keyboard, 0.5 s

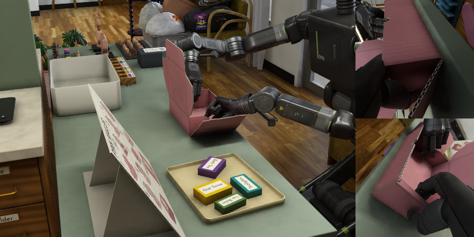R 33 595 1579, -22 97 -13, 25 -7 -96, 4, tips 15 38 122, 23 56 123, 6 57 123, -10 42 56, -22 42 51. L 83 606 1358, -79 58 -18, 30 11 -95, 0, tips 12 -41 124, 25 -52 126, 4 -53 124, -10 -43 56, -22 -42 51. Base. Camera 636, -1 39 92, 100 3 0

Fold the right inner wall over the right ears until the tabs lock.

R> a1 r1 w3 k16 q6 l4 x4 index 0 -1 0 middle 0 -1 -1
